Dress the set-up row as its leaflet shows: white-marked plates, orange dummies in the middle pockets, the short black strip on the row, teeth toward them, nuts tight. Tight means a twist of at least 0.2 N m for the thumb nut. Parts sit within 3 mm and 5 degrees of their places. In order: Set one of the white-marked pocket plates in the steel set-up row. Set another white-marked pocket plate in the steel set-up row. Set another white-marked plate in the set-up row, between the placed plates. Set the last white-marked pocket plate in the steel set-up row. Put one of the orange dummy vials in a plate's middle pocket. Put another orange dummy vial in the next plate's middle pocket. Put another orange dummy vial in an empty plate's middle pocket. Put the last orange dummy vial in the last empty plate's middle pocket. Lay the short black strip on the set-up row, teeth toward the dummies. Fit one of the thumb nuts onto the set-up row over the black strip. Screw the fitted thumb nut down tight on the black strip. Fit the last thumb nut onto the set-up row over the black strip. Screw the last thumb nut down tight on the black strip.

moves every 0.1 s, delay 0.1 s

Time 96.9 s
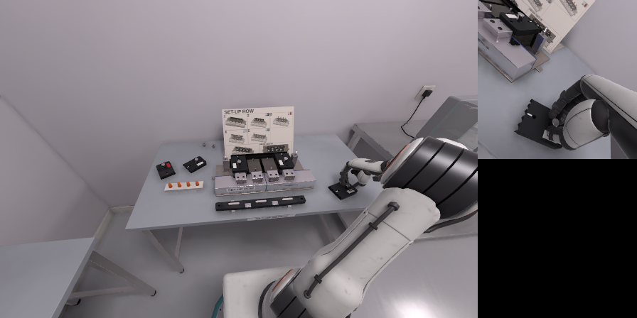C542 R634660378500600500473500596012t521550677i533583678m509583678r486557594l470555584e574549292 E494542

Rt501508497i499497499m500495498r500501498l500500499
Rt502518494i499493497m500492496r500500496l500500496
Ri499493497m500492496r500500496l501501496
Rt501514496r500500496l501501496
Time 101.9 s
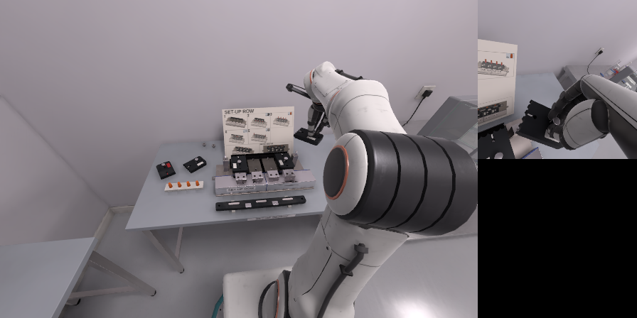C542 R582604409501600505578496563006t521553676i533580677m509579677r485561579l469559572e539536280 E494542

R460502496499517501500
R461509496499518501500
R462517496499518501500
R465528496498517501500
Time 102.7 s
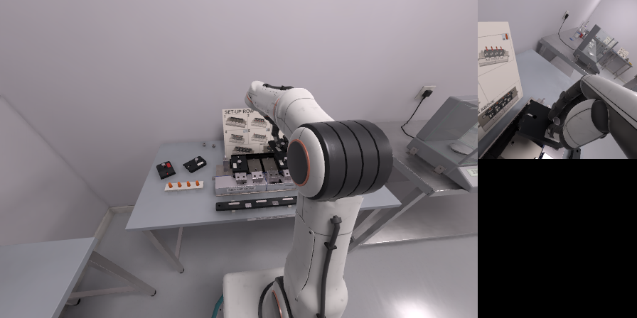C542 R550622407504600505599496515006t521553676i533580677m509579677r485561579l469559572e532539291 E494542

R477533497499512500500
R484524496499509501500
R490514497499506501500
R496505498
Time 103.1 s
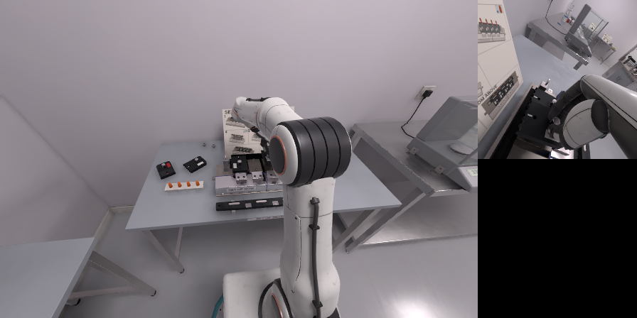C542 R541635405505600504600495498006t521553676i533580677m509579677r485561579l469559572e527544301 E494542

hold
hold
hold
hold
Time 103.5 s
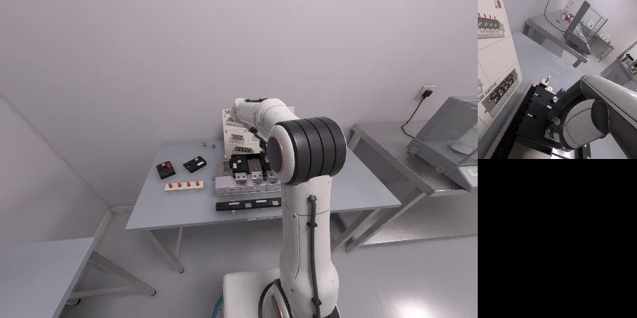C542 R541636405504600503600496497006t521553676i533580677m509579677r485561579l469559572e526544302 E494542

hold
hold
R502499499
hold
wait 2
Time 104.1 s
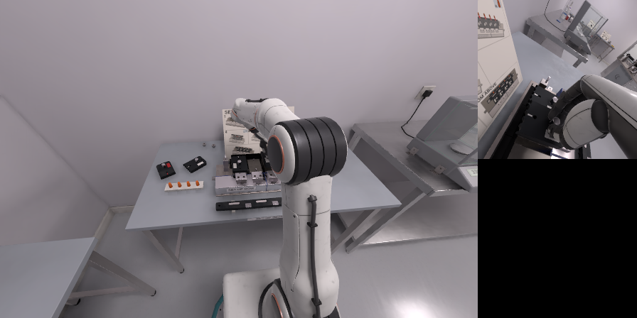C542 R541637405504600503600496497006t521553676i533580677m509579677r485561579l469559572e527544302 E494542

R500499501501501500500
R500501502501502500500
R500503501
R501504499
R501504499
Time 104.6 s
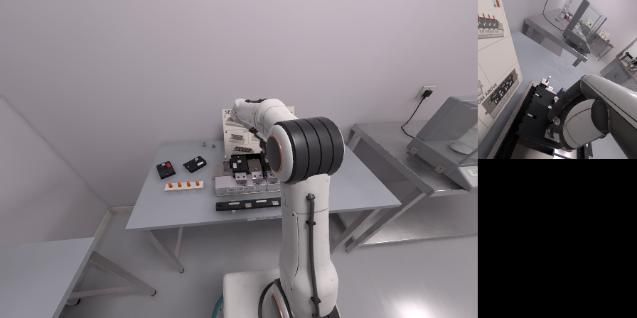C542 R541638406504600504600496495006t521553676i533580677m509579677r485561579l469559572e526545304 E494542

R501503499
R500502499
R500502499
R500502499
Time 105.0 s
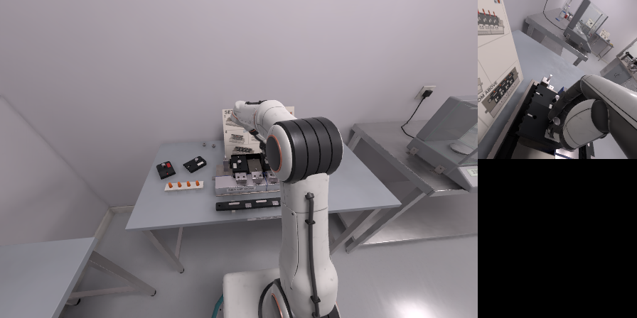C542 R541640406504600504600496495006t521553676i533580677m509579677r485561579l469559572e526545304 E494542

R501503499
R501504499
R501505499
R500504499
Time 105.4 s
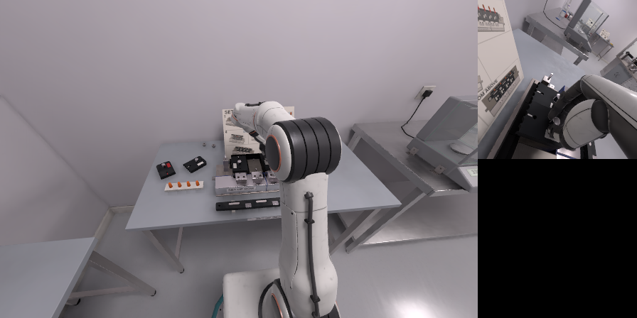C542 R541642406504600504600496495006t521553676i533580677m509579677r485561579l469559572e526546305 E494542

R500503499
hold
R501499499
hold
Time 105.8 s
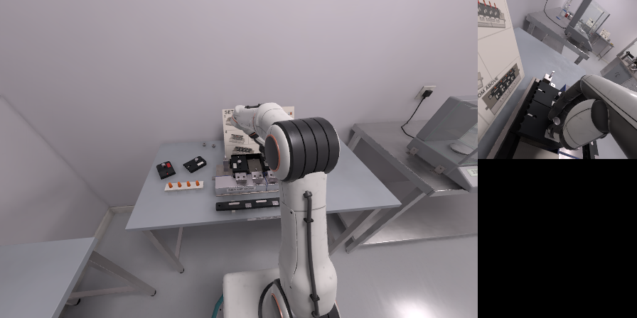C542 R541644406504600504600496495006t521553676i533580677m509579677r485561579l469559572e526546305 E494542

hold
Rt500507499i499496499m500497499
Rt501500500i500499500m500499500
Rt500499500i500501500m500501500
Rt500499499i500502499m500502499
Rt500498499i500502499m500503499
Rt500497500i500503500m500503500
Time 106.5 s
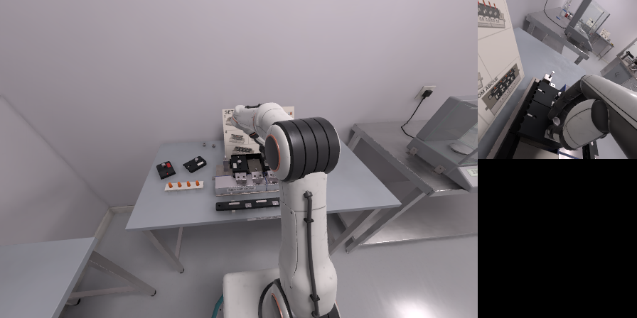C542 R541644406504600504600496495009t521551676i534582678m509580677r485561579l469559572e526546305 E494542

R500497499t500491501i500509501m500511501r500498505l501498504
R500497499t500486501i500515501m500517500
R501495499t500484500i500516500m500519500r501496506l501498508
R501491499t500489500i500510500m500511500r500499507l501498506
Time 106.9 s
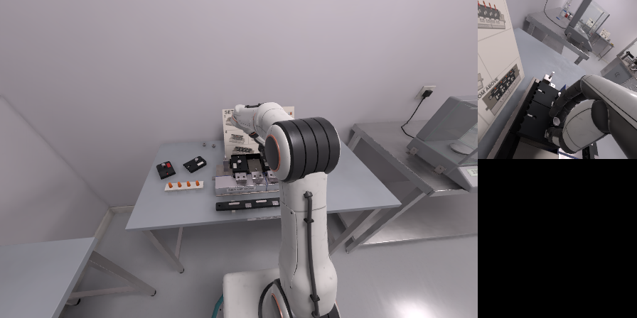C542 R541643406504600504600496495028t521542676i534591678m509592678r485559583l469557575e526546305 E494542

R501483499m500503501r500499506l500500505
R500479500r500500506l500500502
R498484502501499500500r500500503l500500503
R495493505502496499500r500500503
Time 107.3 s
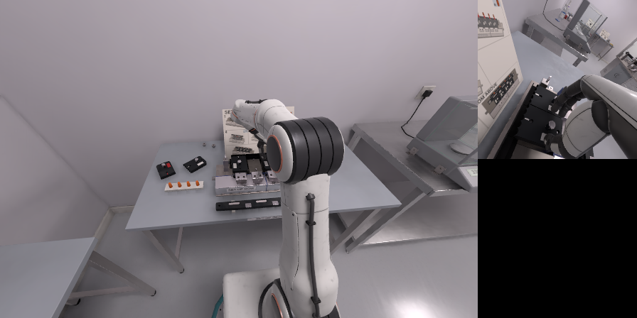C542 R541637407504600504600496495049t521531676i534601678m509602678r486557591l469556582e526545303 E494542

R491494509505492498500
R488492513508489498500l501500501
R485490517510486499500
R483489520511484499500
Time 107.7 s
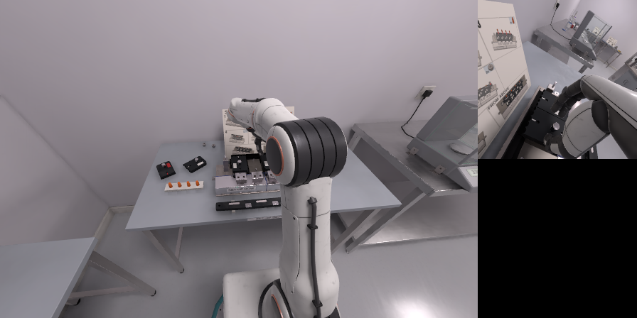C542 R537634411506599511600493506049t521531676i534601678m509602678r486557594l469556584e526544301 E494542

R482489521512484499500
R482490521511484500500
R482491523510483500500
R482492524509482499500
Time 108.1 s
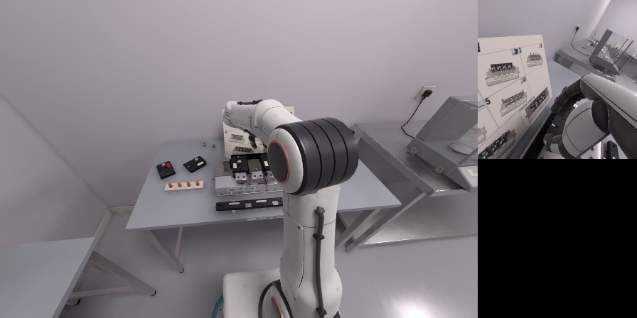C542 R529630422503596528595489528049t521531676i534601678m509602678r486557594l470556584e526541295 E494542

R480495523506482498500
R478497522504482497500
R475498517503482496500
R472498511503481495500
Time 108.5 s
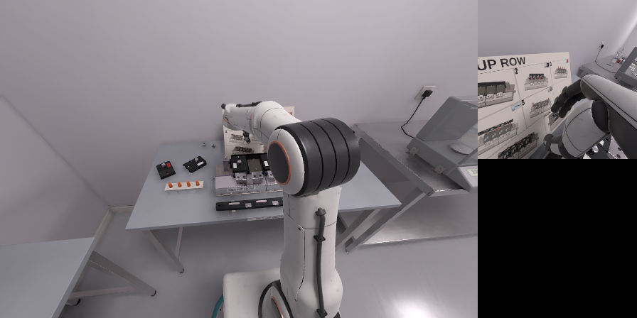C542 R520628433497594535584483551049t521531676i534601678m509602678r486557594l470556584e526541295 E494542

R469499503502481495500
R466499497502482496500
R466500494502482497500
R466501494501482497500
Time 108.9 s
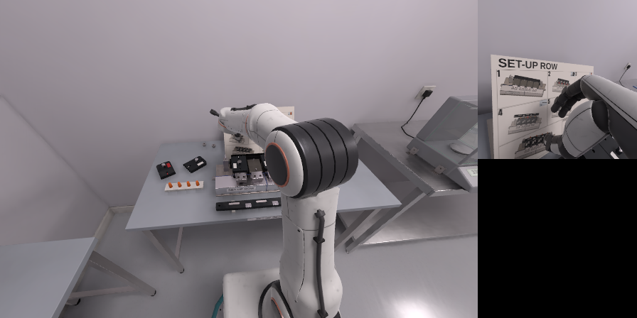C542 R506627436495593536565476572049t521531676i534601678m509602678r486557594l470556584e524541294 E494542

R467503494499482497500
R468506494498482498500
R469509495496483499500
R469511496495483498500
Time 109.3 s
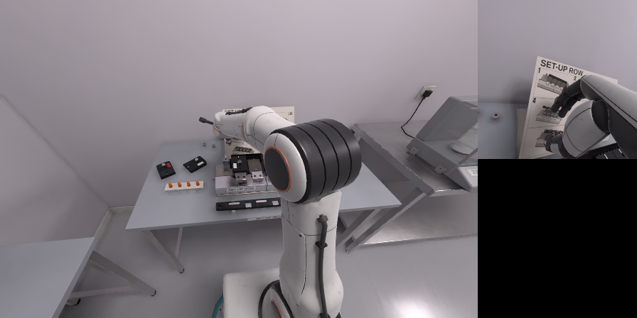C542 R491629433490594533542474587049t521531676i534601678m509602678r486557594l470556585e524540292 E494542

R468511496495482498500
R468512496494482498500
R469512496494483498500
R468512496495482497500
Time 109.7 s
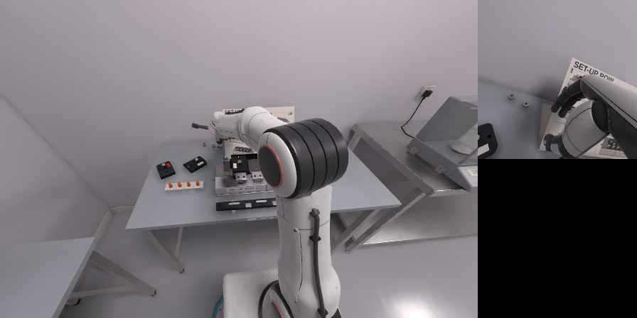C542 R476635431487597522517480597049t521531676i534601678m509601678r486557594l470556585e522542296 E494542

R468511496495482497500
R468512496495482496500
R468513495496482496500
R467513495496482496500
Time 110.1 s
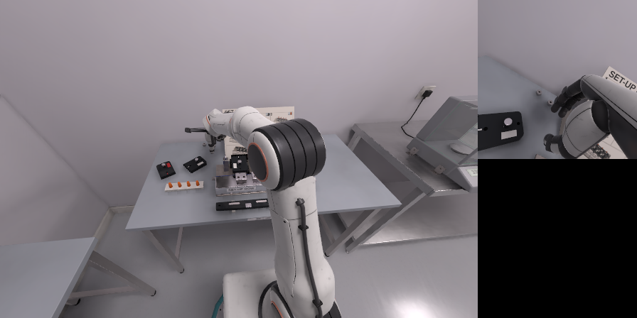C542 R462641429489599511490488599049t521531676i534601678m509601678r486557594l470556585e518546302 E494542

R468512495496483496500
R468512495497483496500
R470511496498484496500
R475510496498486497500
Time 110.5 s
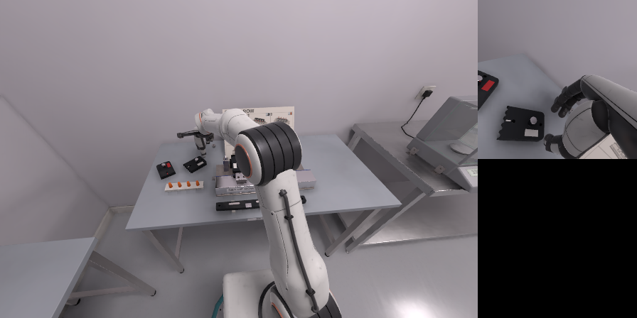C542 R448647427496600503463496593049t521531676i534601678m509601678r486557594l470556585e512551309 E494542

R482507496498490498500
R489504497499494499500
R495501498500497500500
R499499499500499501500
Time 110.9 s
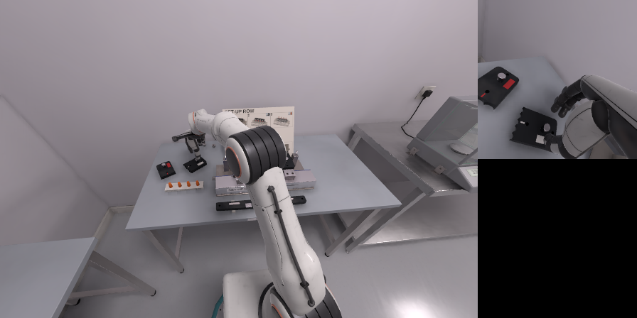C542 R440650426501600500449500586049t521531676i534601678m509601678r486557594l470556585e508556313 E494542

hold
hold
R503509499t500502500i500498500m500497500
R505519499t500508500i500492500m500491500
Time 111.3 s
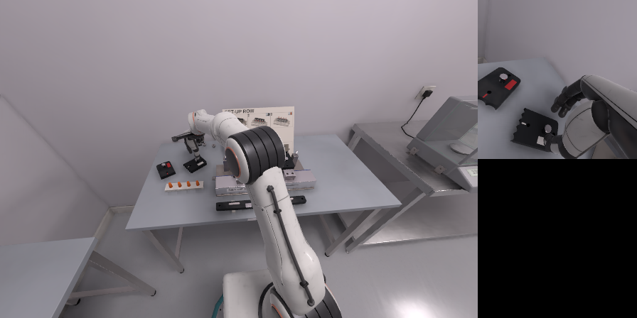C542 R439650426500600500448500585049t521531676i534601678m509601678r486557594l470556585e508556313 E494542

R505521499t500511500i500488500m500487500
R503517499t500511500i500488500m500487499
R502512498t500510500i500488500m500487499
R501508499t500510500i500490500m500495500
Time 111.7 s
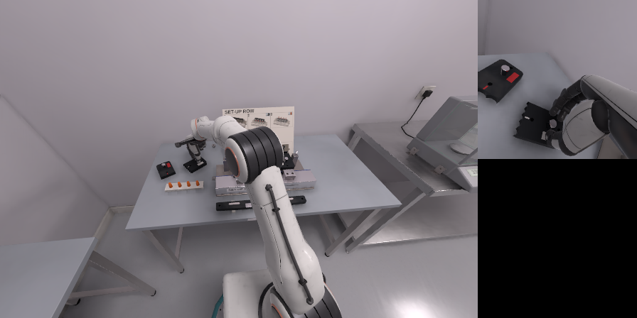C542 R440659426500600500448500585027t521541676i534590678m509589678r486557594l470556585e508557315 E494542

R501503499t500509500i500495500m500496500
Rt500503500i500496500m500497500
Rt500499500i500499500m501500500
Rt501507497i499494498m500497498r500500498l500500498
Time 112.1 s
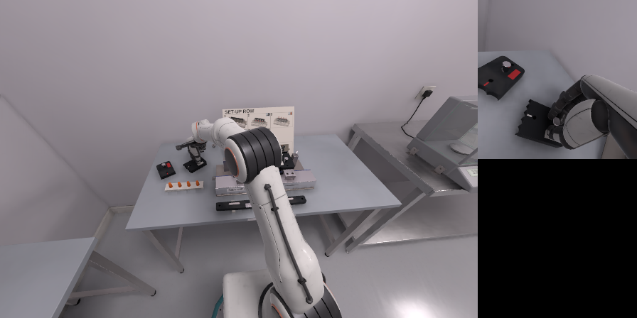C542 R440661426500600500448500585010t521550677i534581679m509581678r486557594l470556585e507558315 E494542

Rt502516494i498491496m500494496r500500496l501500496
Ri498492497m499493497r500500496
Rt501511497i498494498m500496498r500500496l501501496
Rt501511497i498493498m499495499r500500496l501501496
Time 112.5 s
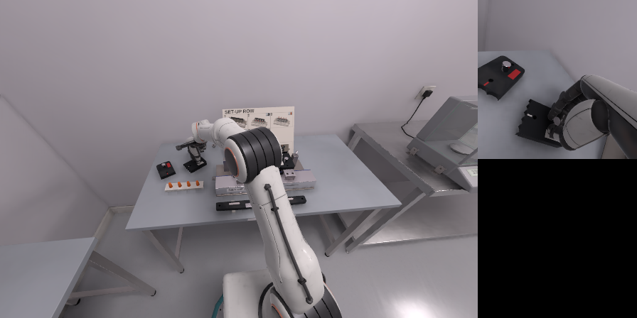C542 R440661425500600500448500585006t521553675i534580678m509580677r486557590l470556581e507558315 E494542

Rm500495498r500500496
Rr500501496l500501497
Rt501511497i499494498m500496498r500501496l500501497
hold
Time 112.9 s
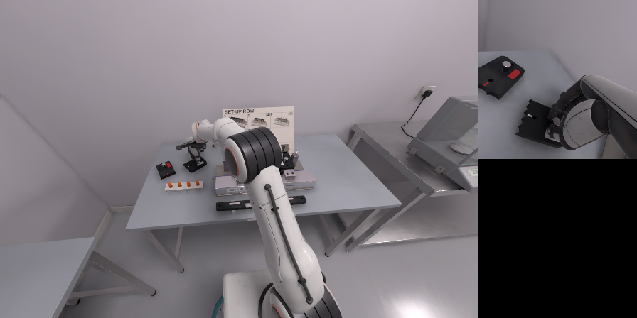C542 R440661425500600500448500585006t521552676i533580678m509580677r486557585l470558576e507558315 E494542

Rt501510497m500497499r500501496l500501497
R501497499t501509497
R501491499r499502498l500501498
R501482499r499502499
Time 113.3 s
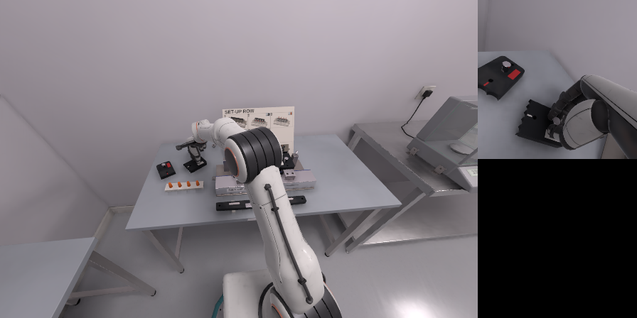C542 R440661425500600500448500585006t521552676i534580678m509580677r486558581l469559573e507558315 E494542

R501469500r499502499
R501460499
R501461499t501511497i498493498m499496498r500502499
R501470499
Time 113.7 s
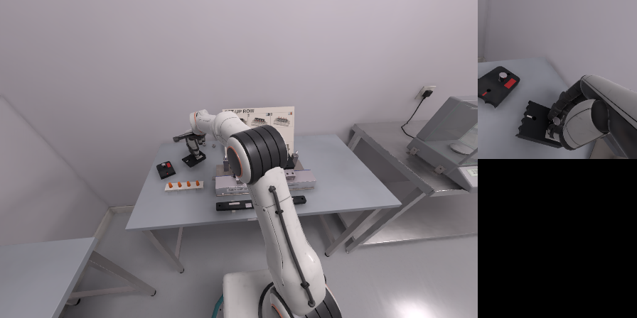C542 R440648425500600501448500585006t521552676i534580678m509580677r486560580l469559572e509555312 E494542

R501484500t501512496i498492497m500494497
Ri499491497m500495498
R501498499
hold
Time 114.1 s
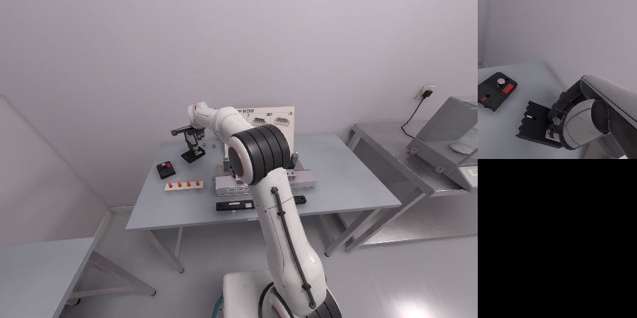C542 R440642426500600500448500585005t521553676i534579678m509580677r486561580l469559572e510554311 E494542

hold
hold
R503494499500502500500
R506490498500505500500t501511497i498493497
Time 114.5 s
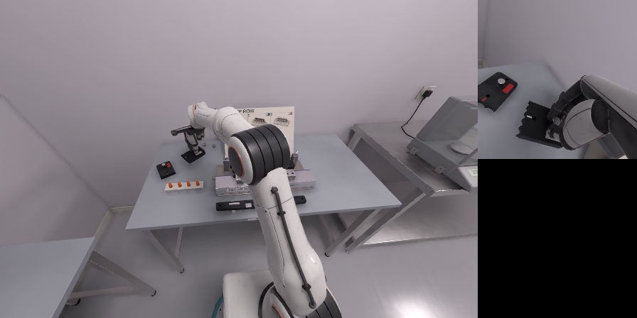C542 R440642425500600500448500585005t521553676i534579678m508580677r486561580l469559572e510554311 E494542

R511483496500508501500
R515478495500511501500
R519472495500515500500
R521469494500518500500
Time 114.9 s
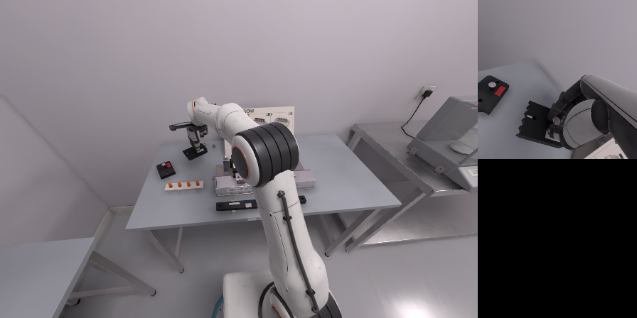C542 R445635424499600500461500592005t521552676i534579678m508579677r486561580l469559572e512550307 E494542

R522470493500519500500
R522474493500518499500
R522481493500518499500
R523487493500518499500
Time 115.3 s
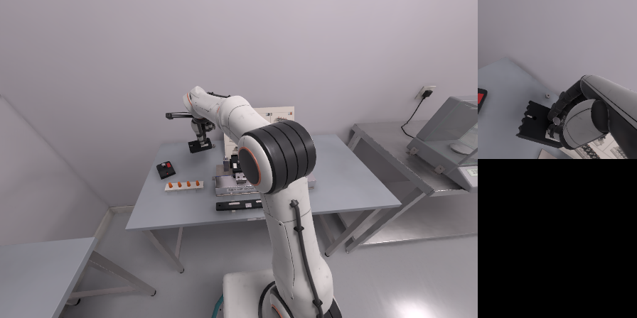C542 R454624422498600501488499599005t521553676i534579678m508579677r486561580l469559572e515546300 E494542

R525493493500518499500
R525496493500518499500
R525499492500519499500
R525498492500518499500
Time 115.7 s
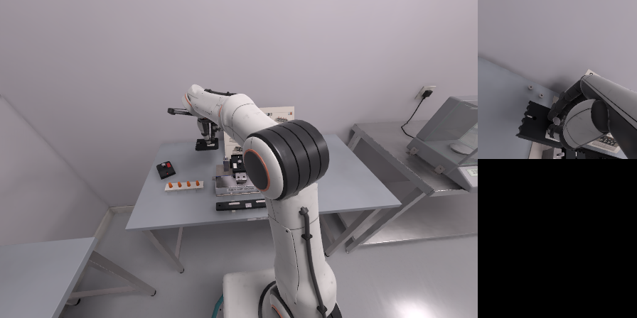C542 R465621419498600502516499599005t521553676i534579678m508579677r486561580l469559572e517543296 E494542

R525499492500518499500
R526499493500519499500
R525499493500518499500
R524499493500518499500
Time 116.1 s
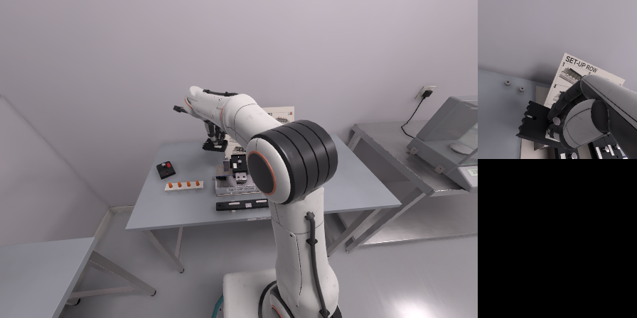C542 R475621416498600503543498590005t521553676i534579678m508579677r486561580l469559572e518542293 E494542

R525499493500519499500t501510497m500496499
R525499493500519499500
R525499493499518499500
R525499493499518499500
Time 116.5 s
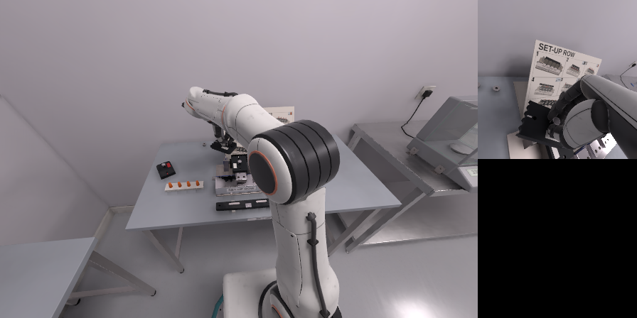C542 R486621414499600505566497575005t521552676i534579678m509579677r486561580l469559572e519542293 E494542

R525499492500518499500
R525500492500518499500i498494498
R525500492500519499500t501509497
R524500493499518499500m500497498
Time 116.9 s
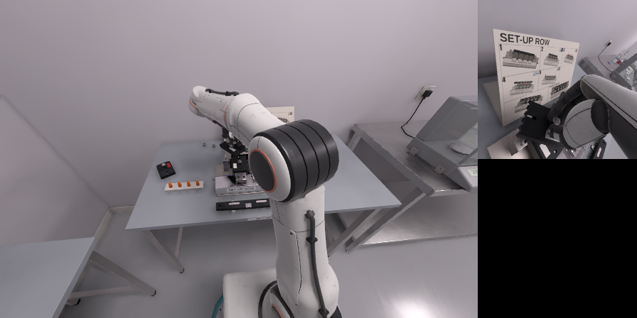C542 R496621411500600505584497554005t521552676i534579678m509579677r486561580l469559572e519542294 E494542

R525499493499518499500
R525500493500519499500
R524505493500518500500t501511497i499493498m500496499
R524511493500518499500t501512497i499492498
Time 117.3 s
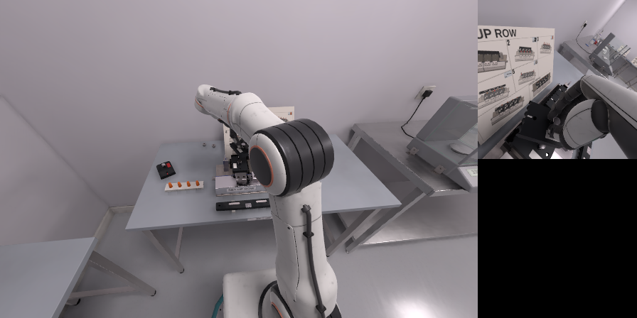C542 R507622408502600506596497528006t521552676i533579678m509580677r486561580l469559572e519543297 E494542

R523517493500518499500i498492497
R522522493499518499500t501511497
R520523494499517499500t501509497i498494497m500496498
R516520495500514499500t501507498i499495498m500497499
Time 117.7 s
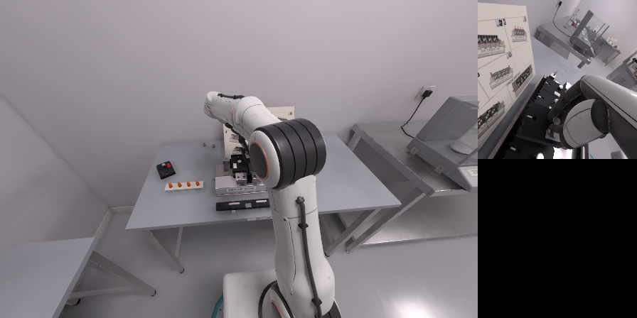C542 R516630405504600505600496501005t521553676i533579678m509580677r486561580l469559572e519545302 E494542

R511514496500509500500t501506498m500498499
R507509497500506500500
R504503498
hold
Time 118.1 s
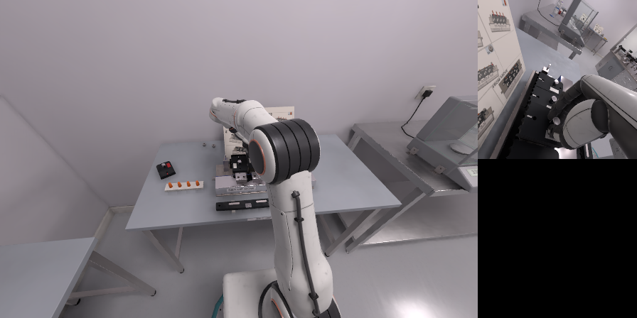C542 R521636404505600505599496488006t521552676i534579678m509580677r486561580l469559572e519548306 E494542

Rt501508498m500497499
Rt501509497i499494498
hold
R501500499500499500500
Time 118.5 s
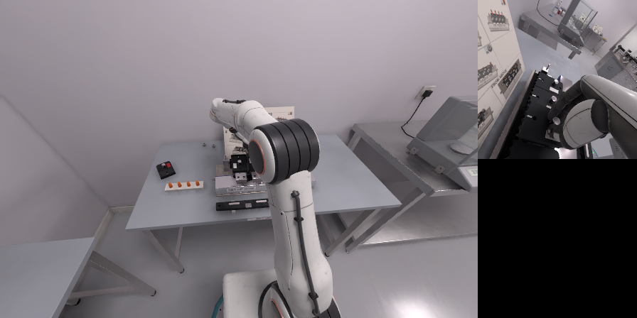C542 R521637404505600505599496488006t521553676i534579678m509580677r486561580l469559572e519548306 E494542

R501502499
R501504499500499500500
R501504499
R501503499t501509497i498493498m500496498
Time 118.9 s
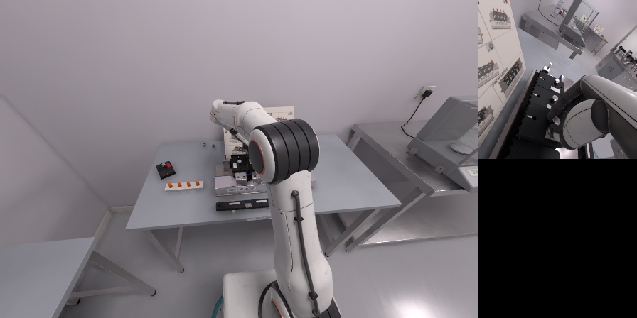C542 R521638404505600504599495489006t521553676i534579678m509580677r486561580l469559572e519548306 E494542

R501502499
R501502500
R501502500
R501502499
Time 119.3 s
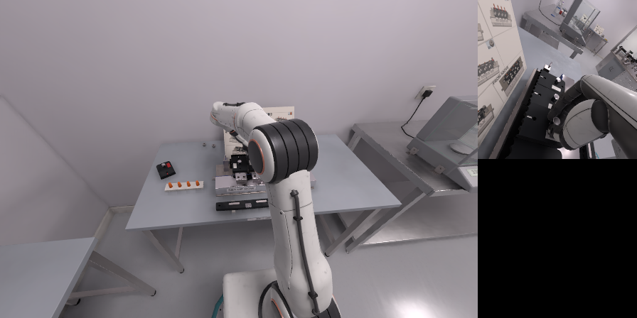C542 R521640404505600504599495489005t521552676i534579678m509579677r486561580l469559572e519548307 E494542

R501503499
R501504499
R501505499
R500505499
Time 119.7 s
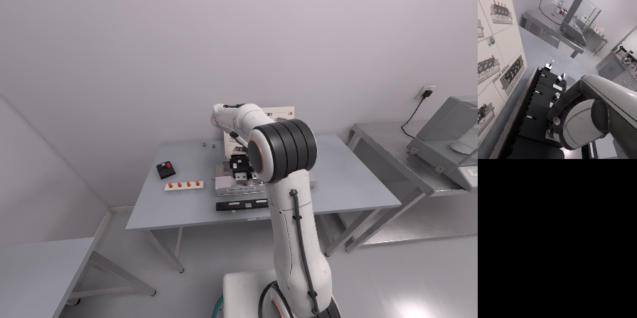C542 R521642404505600504599495489005t521552676i534579678m509579677r486561580l469559572e519548307 E494542

R500504499
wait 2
R501500499t500505499i499497499m500498499
R501499499t499500500i500499500m500499500
Rt500499500i500501500m500501500
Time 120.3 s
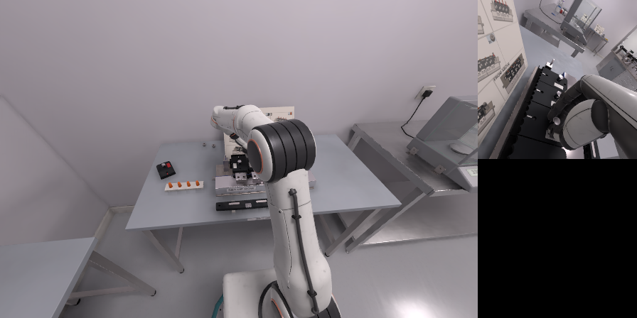C542 R521644404505600504599495489006t521552676i534579678m509580677r486561580l469559572e518549308 E494542

Rt500498500i500502500m500502500
Rt500498500i500502500m500503500
R501499499t500497500i500503500m500503500
R501498499t500490500i500511499m500510500r500497504l501498504
R501497499t501481500i500516499m500515500r500496505l500498504
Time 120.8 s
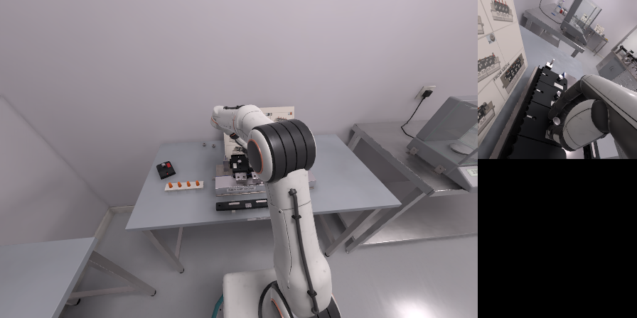C542 R521644404505600504599495489011t521550676i534582678m509583677r486561580l469559572e519549308 E494542

R501495499t501484501i500515500m500514501r500497509l501498508
R501491499t500493501r500499507l501498506
R500484499r500499505l500500504
R500478499r500500503l500500502
